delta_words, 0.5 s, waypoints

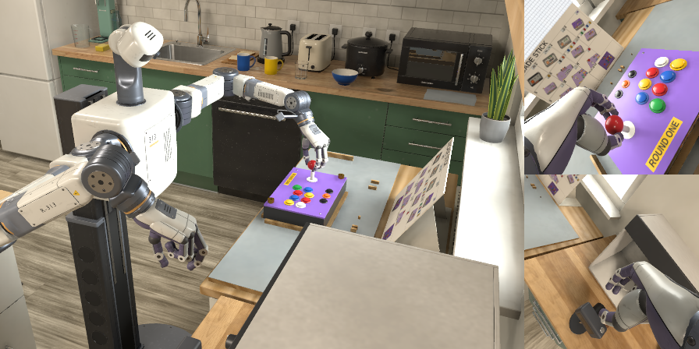R -144 580 782, 0 100 0, 100 0 5, 35, tips 15 22 124, 23 72 126, 6 72 125, -10 41 66, -21 39 60. L 194 760 1595, 0 100 0, -67 0 75, 28, tips 15 -25 124, 24 -68 125, 7 -68 124, -10 -42 56, -22 -42 51. Camera 897, 1 45 89, 100 -2 0

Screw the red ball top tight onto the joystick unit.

R right 0 open 1t501499501i500501500m500500500r500500500l500500500 L right 1 down 2 away 1 cw 22 close 15t501487497i499506498m500506498r500500500l500500500
